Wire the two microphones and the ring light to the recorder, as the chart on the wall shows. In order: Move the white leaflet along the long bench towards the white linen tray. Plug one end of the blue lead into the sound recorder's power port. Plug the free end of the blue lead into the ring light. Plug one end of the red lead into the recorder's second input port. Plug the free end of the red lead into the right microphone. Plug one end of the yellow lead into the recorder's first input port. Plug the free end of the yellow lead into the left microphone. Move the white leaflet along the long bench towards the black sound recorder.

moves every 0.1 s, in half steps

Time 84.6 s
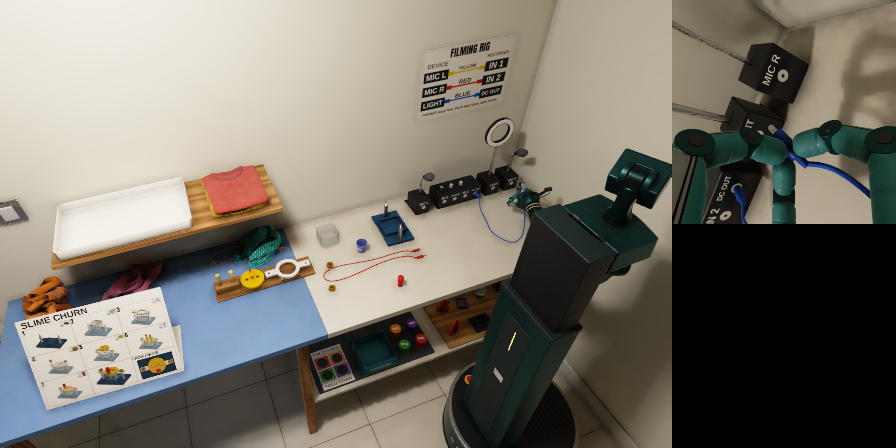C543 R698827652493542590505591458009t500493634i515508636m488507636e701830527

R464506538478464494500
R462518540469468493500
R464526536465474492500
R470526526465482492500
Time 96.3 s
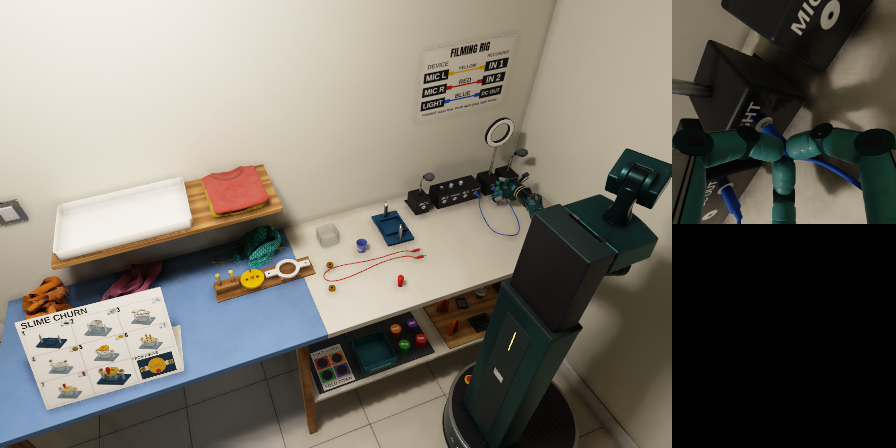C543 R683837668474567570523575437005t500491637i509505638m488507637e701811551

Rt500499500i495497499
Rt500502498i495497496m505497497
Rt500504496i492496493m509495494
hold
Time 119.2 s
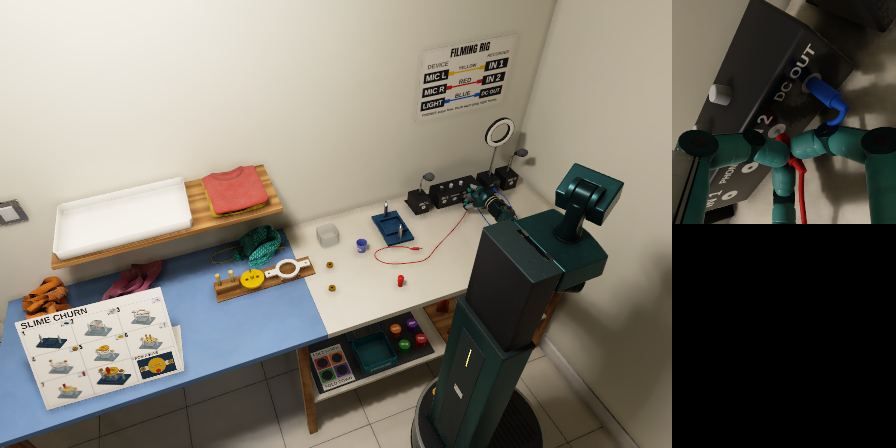C543 R647836658468558575524582447006t500495633i513507636m487507636e666807540

hold
hold
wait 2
R500500500
R499500498t500499500i494497496m506497496
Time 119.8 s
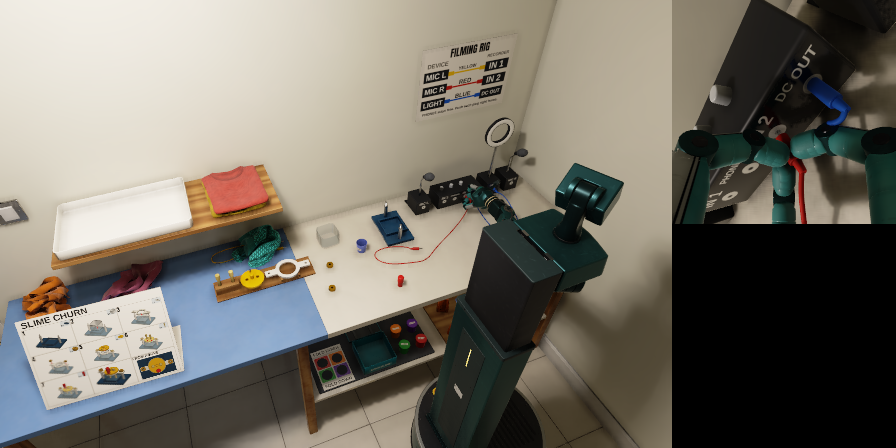C543 R647836658468558575524582447006t500495633i513507636m487507637e666807540

Rt500493502i498499498m502499498
Rt500488503i501501500m499501500
R501502494493502498500t500489503i502501500m498501500
R504502489488506497500i502501500m498501500
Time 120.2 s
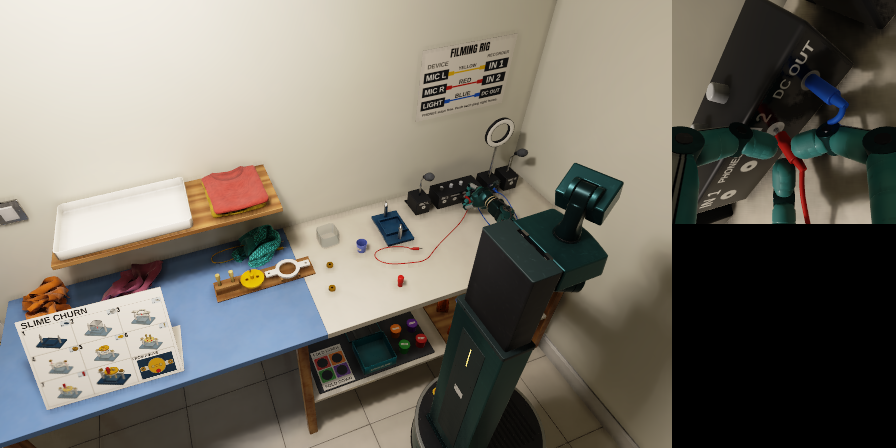C543 R647836657469561573524580444015t500484636i514508636m486508637e665808540

R506500488485508497500i502501501m498501500
R506500488486508495500
R505498493
R502500499497502500500
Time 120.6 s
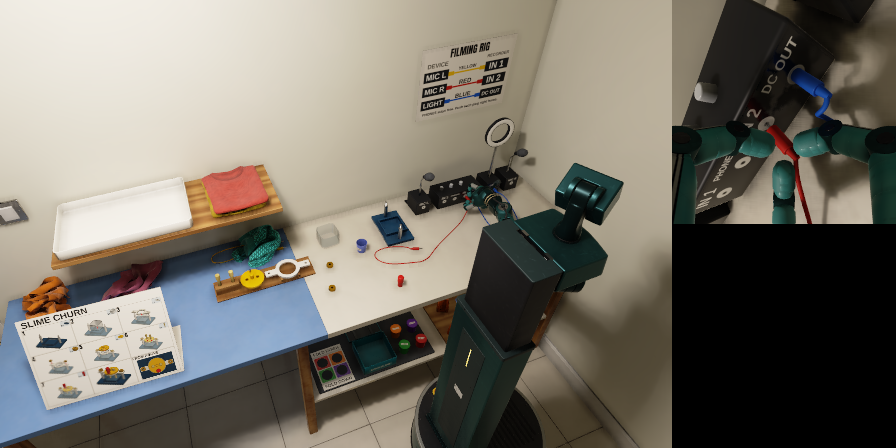C543 R648836655474566570523575438018t500483637i515509637m485509637e664810538

hold
R500500500
hold
hold
R500506500
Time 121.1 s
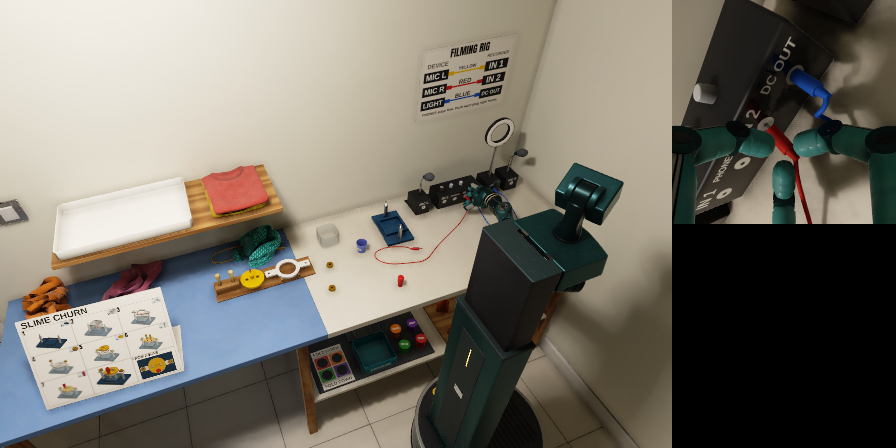C543 R648837655474567570523574437018t500483637i515509637m485509637e664810538

R500512500t500503500i497498500m503499500
Rt500506500i495497500m504497500
hold
Rt500505500i495497500m505497500
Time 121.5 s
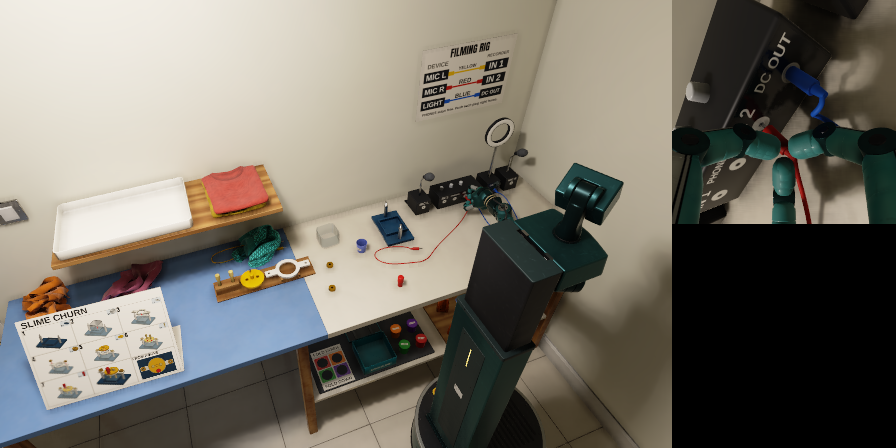C543 R648838655474567570523574437009t500488637i511506637m488507637e664810538

R502500499t500505500i495497500m505497500
Rt500505500i495497500m505497500
Rt500500499i499500499m505497500
Rt500502498i495497496m504497497
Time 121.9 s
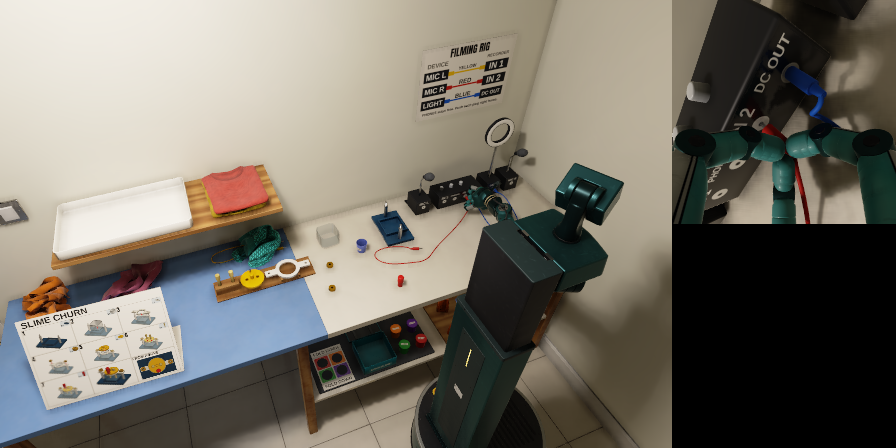C543 R649838655474567570523575437004t500491636i510506639m490506639e664810538

Rt500505496i490494492m509495493
Rt500508495i486492489m512493490
Rt500508496m513493490
Ri486492489
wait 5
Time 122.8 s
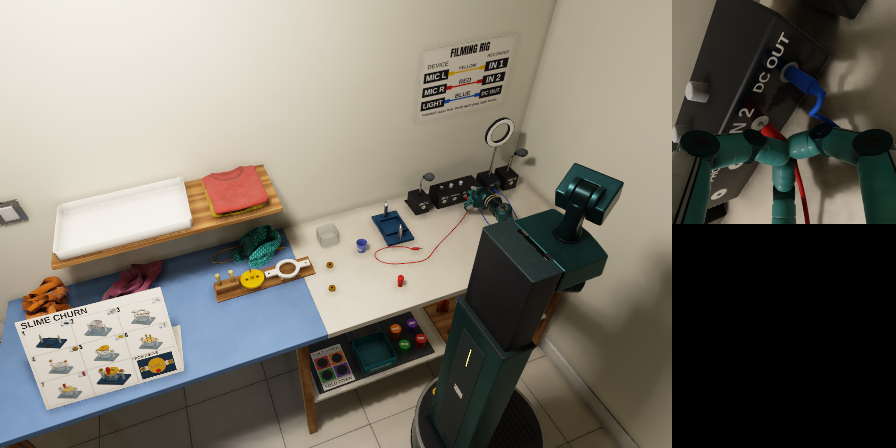C543 R649838655474567570523574437001t500496634i509505639m490506638e664810538

R498498501
R500494503
R498492504
R498492504
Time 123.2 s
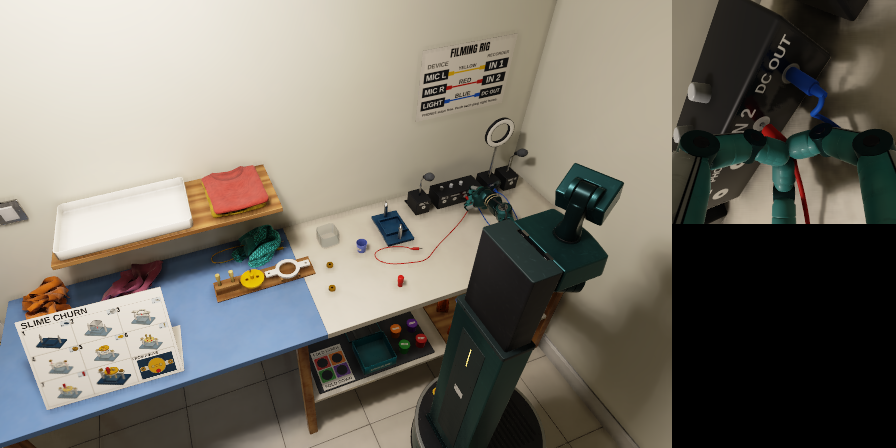C543 R649837655474567570523574437001t500496635i509505639m490506638e664810538

R496494508
R495496509
R495496509
R493496513
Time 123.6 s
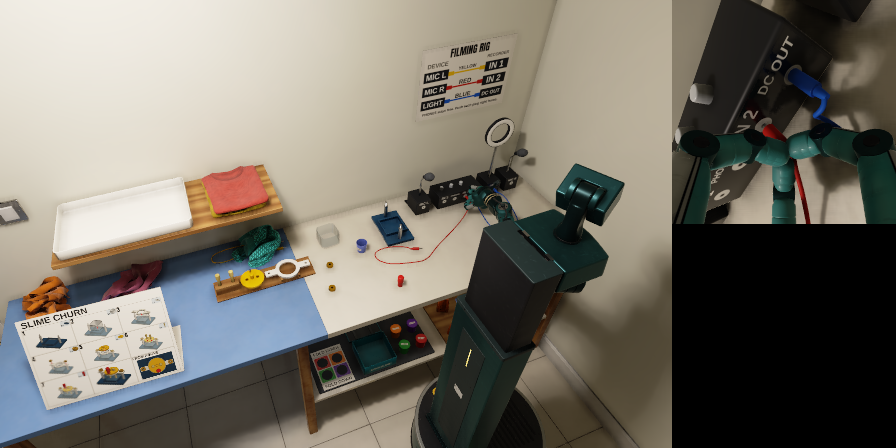C543 R649837655474567569523574437001t500496634i509505638m490506638e664809538

R492496516
R492496519
R490498520
R490496520
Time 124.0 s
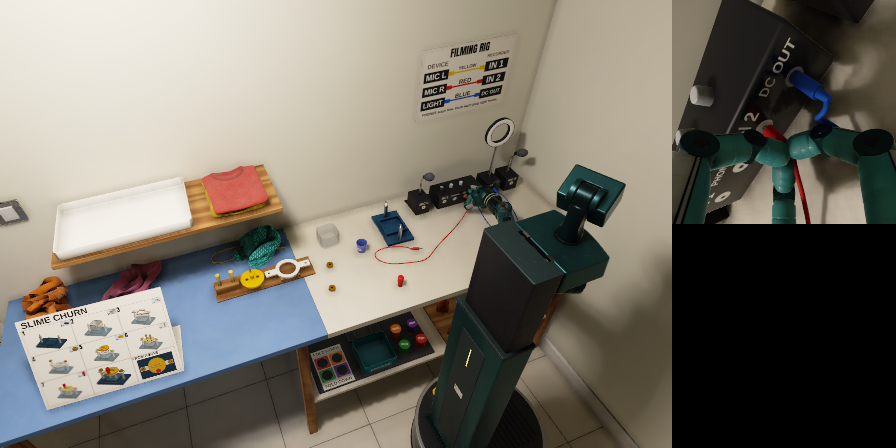C543 R648837656474567569523574437001t500496634i510506638m490506637e664808540

R490496520
hold
R490496520t500503499i488493492m511494493
Rt500500501i491495495m508496496
hold
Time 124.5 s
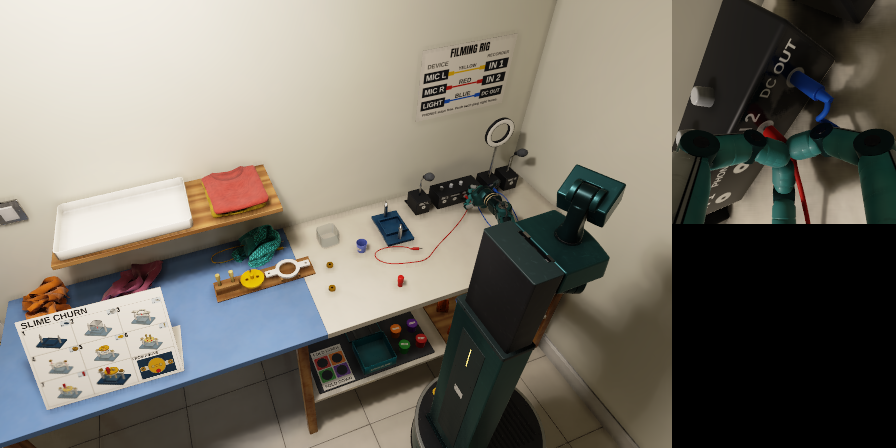C543 R648837656474567570523574437002t500496634i510506638m489506637e664807540

hold
Ri492495495
hold
hold
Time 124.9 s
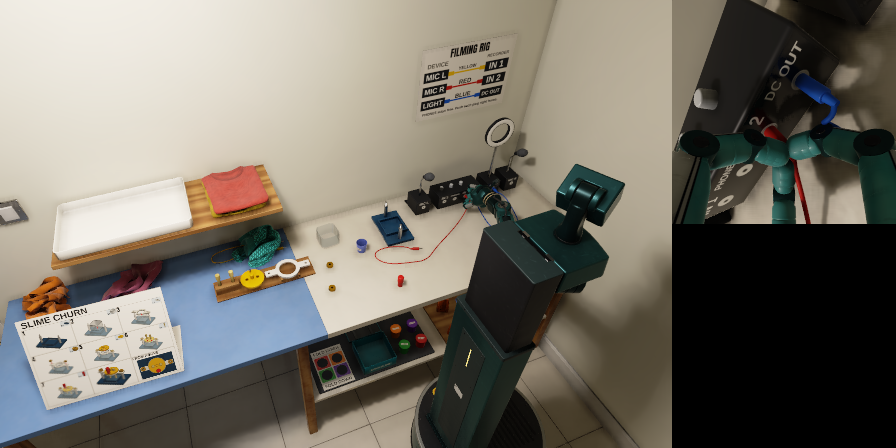C543 R648837657474567570523574437002t500496634i510506638m489506637e664806541

R496498511
R495496509
hold
R495494509
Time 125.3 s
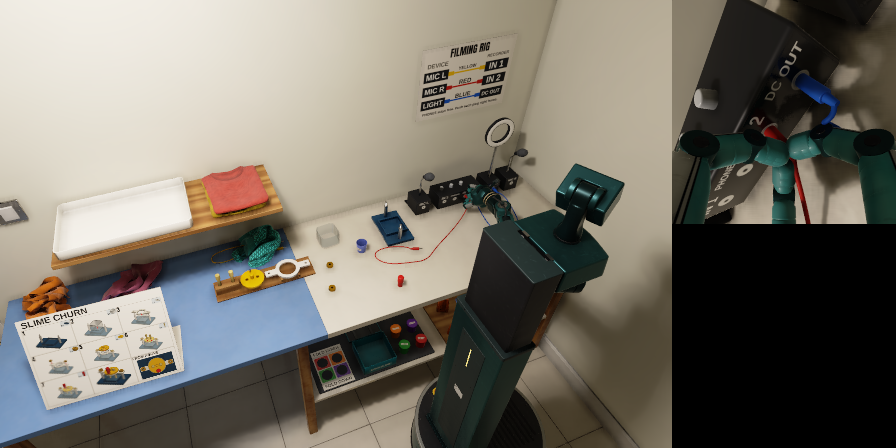C543 R648837657474567570523574437002t500496634i510506638m489506637e664807540

hold
hold
R495494509
R495492509
R492492509
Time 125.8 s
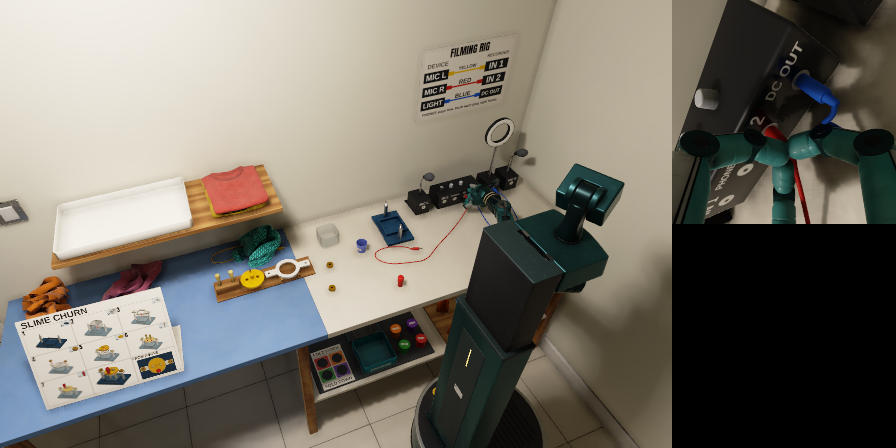C543 R648837657474567569523574437002t500495634i510506638m489506637e664807540

R492490509
Rt500501499i491495494m509495495
Rt500502499i490494494m510494495
Ri489494493m511494494
Rt500503498i488493492m511494493
Ri488493491m512493492
R493492511t500503498i487492491
Rt500504497i486492490m513492491
hold
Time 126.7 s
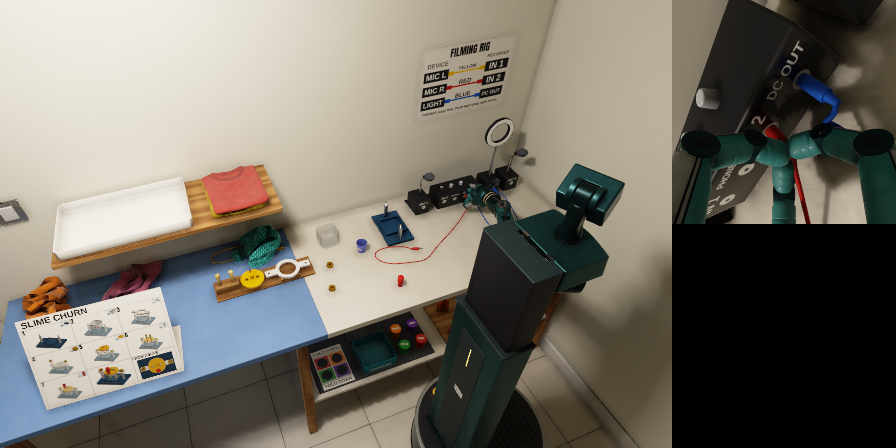C543 R648836657474567569523574437002t500496634i510506638m489506637e664807540

R495492504t500503498i487493491m512493492
R497494500t500502498i488493492m511494493
R499494498i489494492m510494493
R499494496t500501499i489494493m510494494
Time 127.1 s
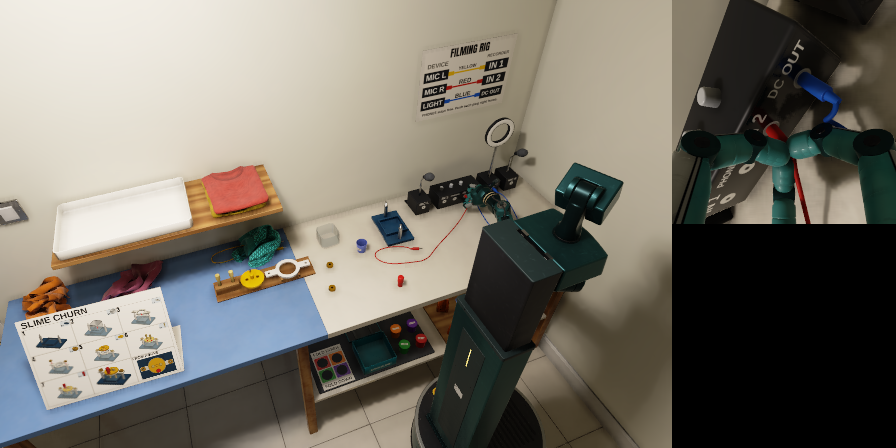C543 R647836657474567570523574437002t500496635i510506639m490506638e664808539

R502496496i490494493m509495494
R502496496
hold
hold
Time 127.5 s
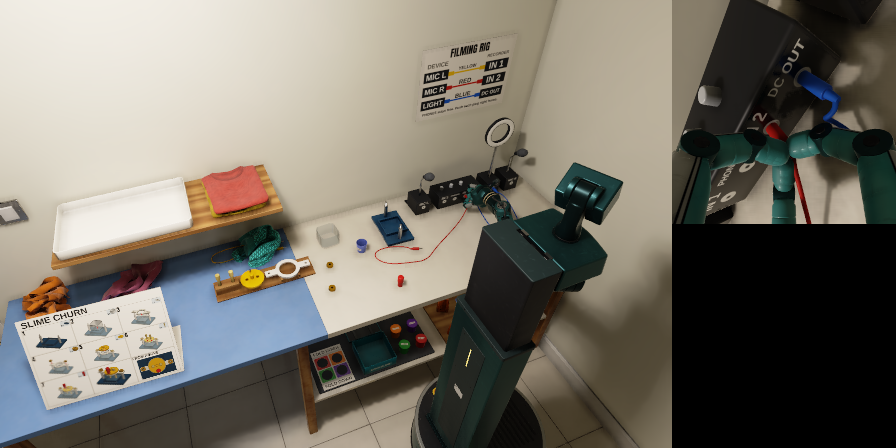C543 R647836656474567570523574437002t500496635i510506639m490506638e664809539

R502498499
Rt500498500i494497494m505497495
R502496499503500500500t500491501i501501496m499501497
R503494498507500502500t500487501i506503497m495503498
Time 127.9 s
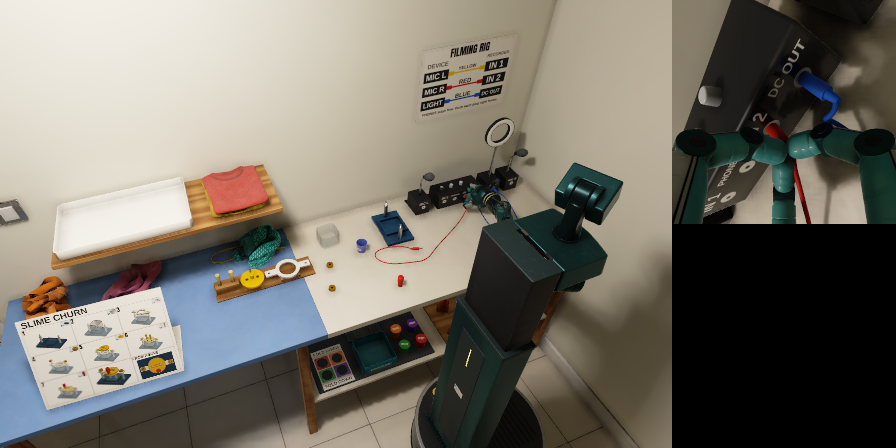C543 R648836656474566571522575438006t500491635i510506637m489506637e664809539

R505490493507500502500i506504498m494503499
R504488489506500501500t500498501i502501500m499501499
R501482489t500496501i504502501m496502500
R503478488i503502500
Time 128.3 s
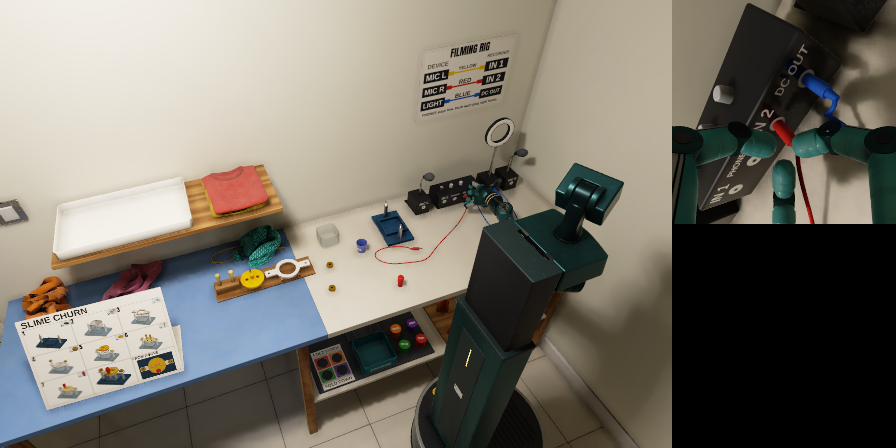C543 R648832654473563573522578441018t500483637i515509636m485509636e664812536

R505466483
R507460479t500498500
R506472485
R502490493
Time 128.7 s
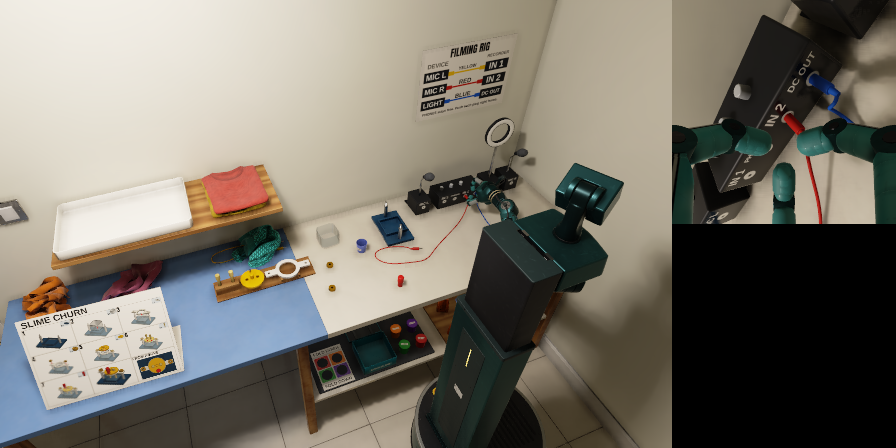C543 R650826651473563573522578441024t500480637i518510636m483510636e665814534

hold
hold
R502496496508506504500
R504494492517512505500
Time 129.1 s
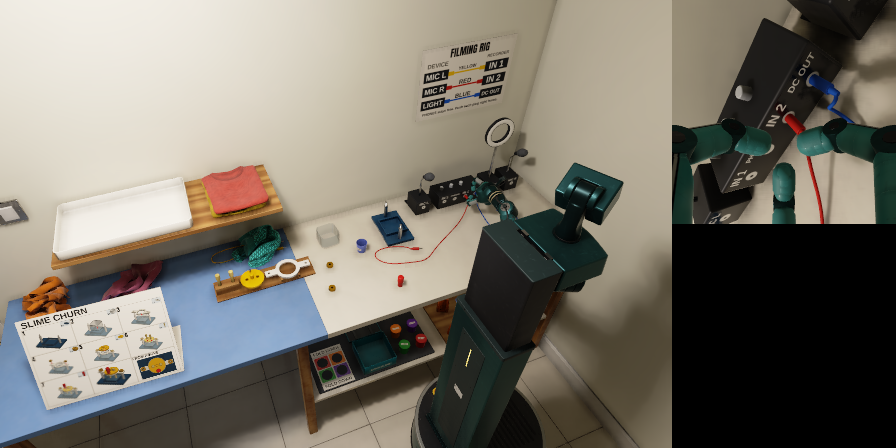C543 R650825651475560576519580443024t500480637i518510636m483510636e665816532

R504494482525522503500
R504492476529532505500
R502492473527532505500
R497492474521528501500
